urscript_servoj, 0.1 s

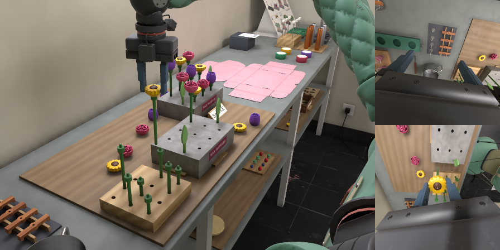R joints 136 25 -111 109 -51 79 -40, 622 25 247, 0 1 -100, -93 -37 0, 40. L joints 130 55 -111 92 112 -102 35, 767 417 280, 0 0 -100, 0 -100 0, 110. Torso joints 469. Camera 102 621 565, 51 -72 -47, -82 -58 0
servoj([2.3771, 0.4412, -1.9376, 1.8964, -0.8846, 1.3867, -0.6953]) # right
rq_move(162) # right
servoj([2.2723, 0.9566, -1.9362, 1.6002, 1.9617, -1.7767, 0.6104]) # left
rq_move(0) # left
set_torso([0.469])

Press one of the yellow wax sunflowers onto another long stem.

servoj([2.4140, 0.5255, -1.9859, 1.9245, -0.8839, 1.4094, -0.6307]) # right
rq_move(174) # right
servoj([2.2718, 0.9584, -1.9366, 1.6013, 1.9609, -1.7759, 0.6099]) # left
